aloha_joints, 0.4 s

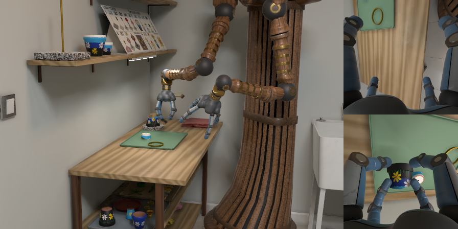R joints -43 47 124 112 -30 -93 -100, 418 -408 928, 12 18 -98, 96 22 16, 65, tips 0 -41 177, 39 0 177, 4 44 178, -43 -4 178. L joints -34 -15 37 117 46 -94 7, 476 146 1012, 14 -60 -79, -99 -5 -13, 195, tips 0 110 179, 110 0 179, 0 -110 179, -110 0 179. Torso joints 632. Base. Camera 1568 2061 1459, -43 -88 -18, -90 43 1
[-0.591, -0.263, 0.647, 2.047, 0.805, -1.637, 0.118, 1.00, 0.000, 0.110, 0.179, 0.110, 0.000, 0.179, 0.000, -0.110, 0.179, -0.110, 0.000, 0.179, -0.743, 0.814, 2.158, 1.953, -0.525, -1.630, -1.748, 0.33, 0.000, -0.041, 0.177, 0.039, 0.000, 0.177, 0.004, 0.044, 0.178, -0.043, -0.004, 0.178, 0.632, 0.000, 0.000, 0.000]

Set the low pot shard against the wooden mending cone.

[-0.591, -0.262, 0.647, 2.046, 0.804, -1.637, 0.119, 1.00, 0.000, 0.110, 0.179, 0.110, 0.000, 0.179, 0.000, -0.110, 0.179, -0.110, 0.000, 0.179, -0.742, 0.619, 2.222, 2.041, -0.104, -1.682, -2.177, 0.26, 0.000, -0.042, 0.178, 0.039, 0.000, 0.177, 0.000, 0.039, 0.177, -0.039, 0.000, 0.177, 0.632, 0.000, 0.000, 0.000]
